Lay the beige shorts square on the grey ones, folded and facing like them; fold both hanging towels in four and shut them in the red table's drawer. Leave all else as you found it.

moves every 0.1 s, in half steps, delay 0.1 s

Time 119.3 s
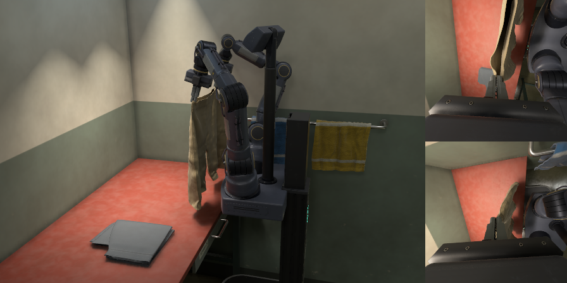C519 R502605777474596508592527473002e585587780 L477606691474596507593527473002e518584622

R502554499498500492500 L502556499498500492500
R502558499498500492500 L501558497498500492500
R498556501497500490500 L497554499498500492500
R486552504497500490500 L486552504498500492500
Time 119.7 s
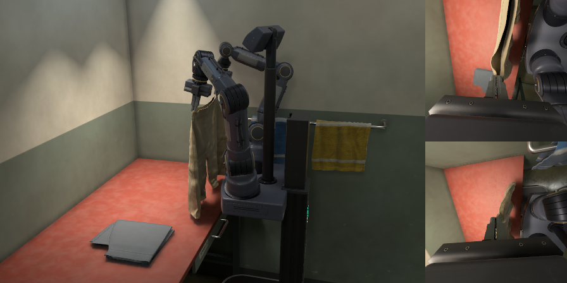C519 R502617777480598506594521473002e586587779 L477617691480598506594521473002e519585620

R475546508498500492500 L474548506497500490500
R470536509499500494500 L470538509498500492500
R475526508499500494500 L475526505499500494500
R486512504 L488512503
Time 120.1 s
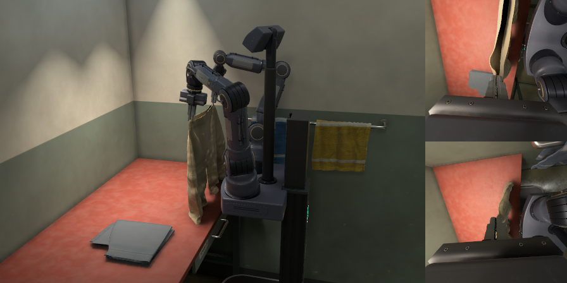C519 R496626779486599504595515472002e580585780 L471627692486599504595514473002e519583624

R497502499
L502498499
hold
hold
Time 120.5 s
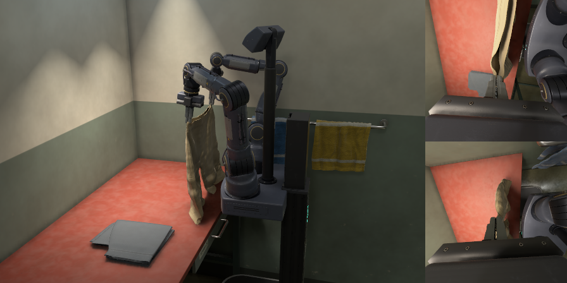C519 R495627779487599504595514472002e580584780 L470628693487599504595514473002e519583625

B502500500
B513500499
B528500498
B541501498
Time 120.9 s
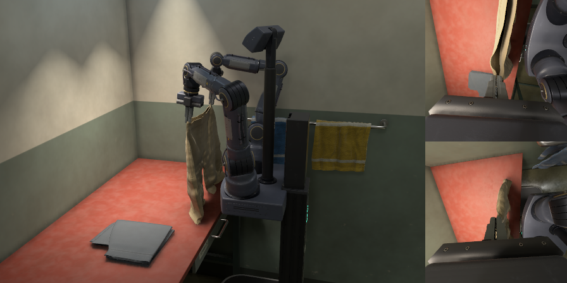C519 R494627779486599504595515472002e575584781 L469627693486599504595514473002e513583626

B543501498
B536501498
B519500498
hold
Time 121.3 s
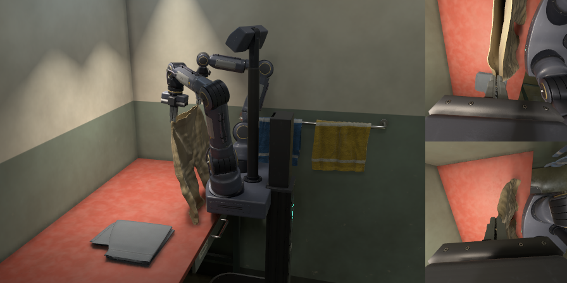C519 R475628785488599504595513472002e561584785 L450628699487599504595513472002e499583630

hold
hold
hold
hold
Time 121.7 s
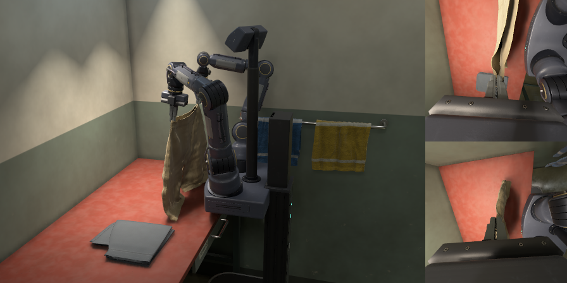C519 R478627784486599504595514472002e562584785 L452628698487599504595514472002e499583630

hold
hold
hold
hold
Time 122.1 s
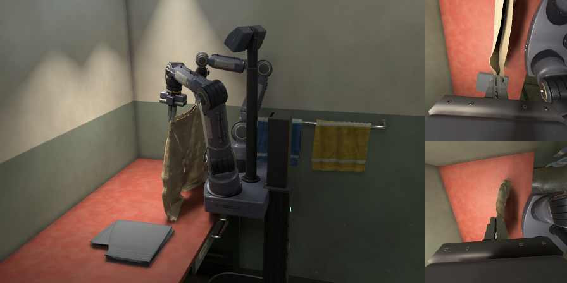C519 R477627784487599504595514472002e561584785 L451628699487599504595514472002e499583630

R491508501 L492508502
R480520505499500498500 L481518504499500498500
R466532509500500496500 L469530507498500497500
R456540512500498496500 L460540510500500496500
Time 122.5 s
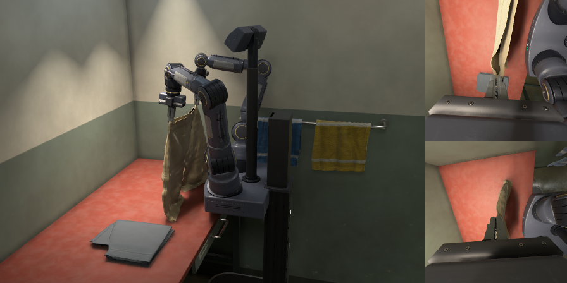C519 R474630785488599504595513472002e557583785 L449630699488599503595513472002e498581634

R453544512498498497500 L455544511500498496500
R453544512498498497500 L456544512
R456544512 L458544511499500498500
R454546513501500497500 L458544511499500498500
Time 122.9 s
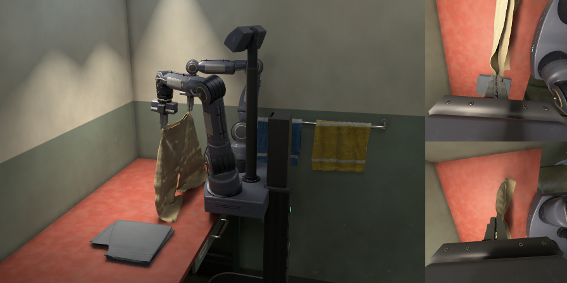C519 R464640788491600502596509473002e546581787 L439640702491600503596510472002e496579643

R456546512 L457544510
R455544511500500500500 L455544511
R456544512 L458546511500500500500
R458544511 L458544511
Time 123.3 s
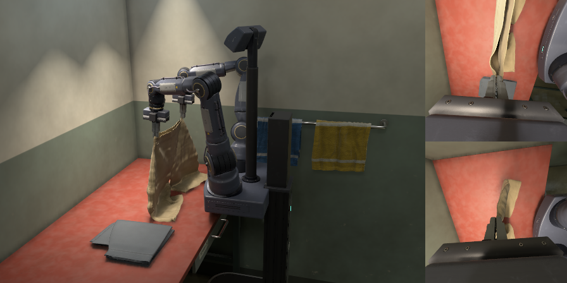C519 R454650791492600502596508473002e535581788 L429650705492600502596509472002e491578653

R458548511500500500500 L456546512500500500500
R456548512 L456548512
R456548512 L456548512
R458546511500500500500 L458546511500500500500
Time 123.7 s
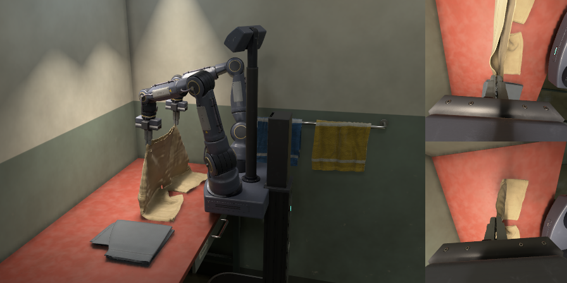C519 R444661794492600502596508473002e523583790 L419661707492600502596508472002e484579664

R458546511 L458546511
R456548512 L456548512
R458548511500500500500 L456548512
R458546511 L458548511500500500500
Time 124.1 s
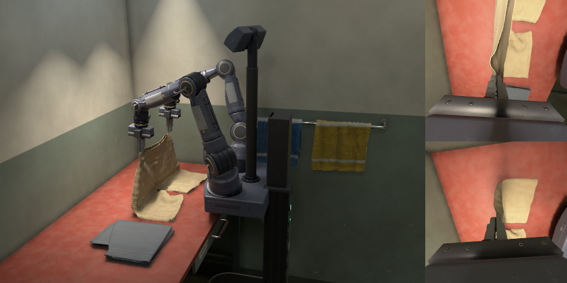C519 R434671796493600502596507473002e511586792 L410671710493600502596508472002e475583673

R458548511500500500500 L458548511
R458548511 L458548511
R456548512 L458548511
R459546513 L458546511
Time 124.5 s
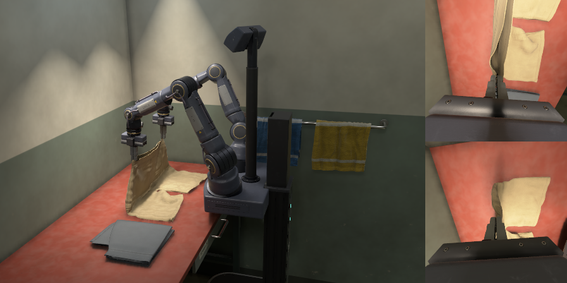C519 R425682799493600502596507473002e499592794 L400682713493600502596507472002e466589680

R458548511 L455548511
R456548512 L455548511
R456546512 L456548512
R458546511501500502500 L458546511
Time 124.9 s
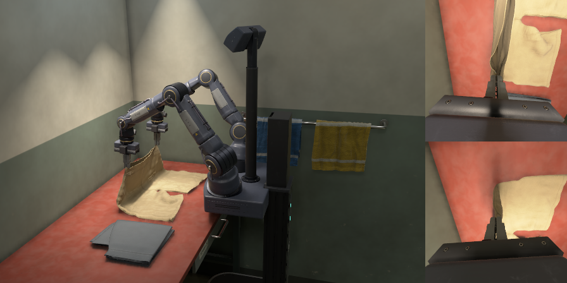C519 R415692802493600502596507473002e488600795 L390692716493600502596507472002e456597686

R458546511 L458546511501500502500
R458548511 L455548511
R456548512 L456550512
R458548511501500502500 L458548511
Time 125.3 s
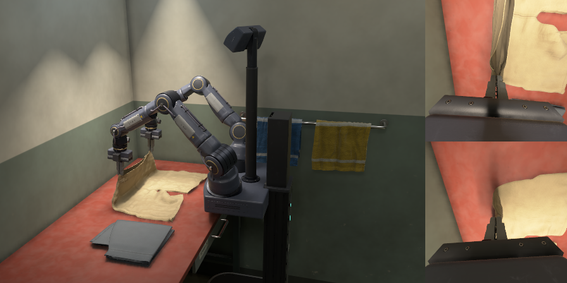C519 R406703805493600502596507472002e478609796 L381703719493600502596508472002e447607690

R458548511 L458548511501500502500
R458548511 L458548511
R457548510499500503500 L458550511
R458548511 L458550511501500502500
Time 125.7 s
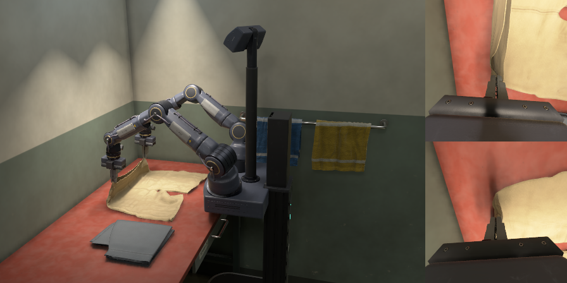C519 R396714807493600502596508472002e470621797 L371714721492600502596508472002e439619694

R458550511502500503500 L458550511500500504500
R460550510503500505500 L460548510501500506500
R460550510501500506500 L460548510501500506500
R461548512501500506500 L460548510503500505500
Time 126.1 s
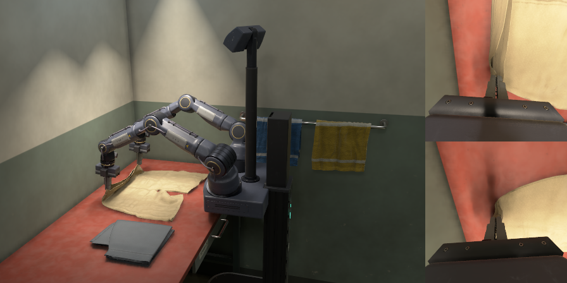C519 R387725810490599503596511473002e463635796 L362724724490599503596511473002e433634696

R468540510 L468540510503500505500
R478526506502500503500 L480528505
R492512502 L491512501
R500504500501500502500 L499504498
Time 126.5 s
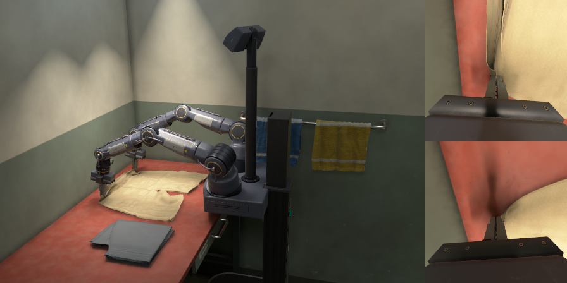C519 R380732812487599504595513473002e459645795 L356732726487599504595513473002e431644696

hold
hold
R502498499
hold
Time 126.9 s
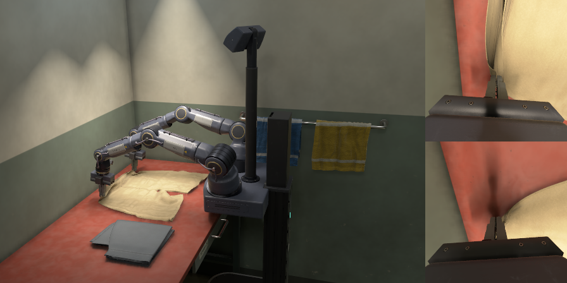C519 R380733812487599504595514473002e459645795 L355733726487599504595514473002e431644696

hold
L502500496
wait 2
L503498498
hold
B504500500
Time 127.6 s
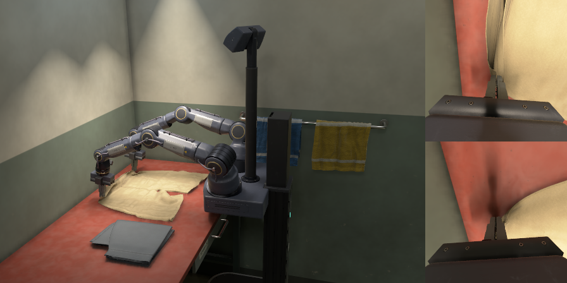C519 R380733812487599504595514473002e459645795 L355733726487599504595514473002e431644696

B514500501
B526500502
B531500502
B525500502
